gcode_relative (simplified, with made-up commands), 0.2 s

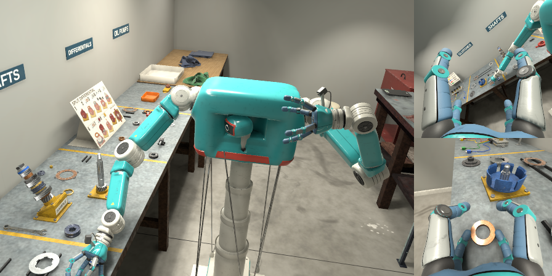R 651 -466 36, 87 -20 -45, -47 -62 -63, 66, tips 0 -38 123, 39 0 123, 0 41 123, -42 0 123. L 416 116 566, 2 -99 -14, -99 -4 12, 126, tips 0 73 123, 73 0 123, 0 -73 123, -73 0 123. Base. Camera 1414 -5 957, -90 -10 -43, -14 99 6

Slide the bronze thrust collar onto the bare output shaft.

T1 G91 G1 X0.0 Y0.0 Z0.0 A0.0 B0.0 C0.0 S43.5
T1 M100 (thumb) 0.0 7.7 -3.0
T1 M100 (index) -14.7 0.0 -5.0
T1 M100 (middle) 0.0 -23.8 -6.5
T1 M100 (ring) 23.7 0.0 -6.5
